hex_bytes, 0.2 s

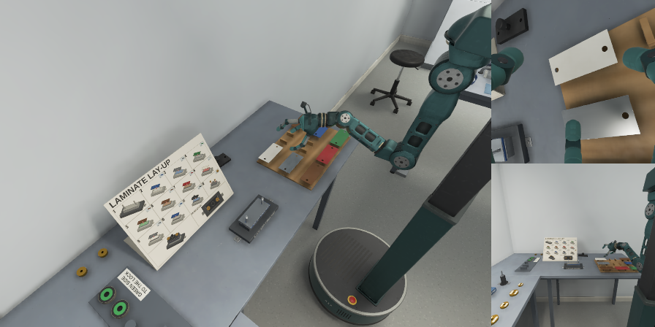R 185 803 946, -67 72 18, 73 68 0, 103, tips 0 -60 153, 52 30 153, -52 30 153. Base. Camera 934, -1 72 69, 100 1 0

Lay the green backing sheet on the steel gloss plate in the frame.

84380D7F28278118184C3800800800800800800800800800800800800
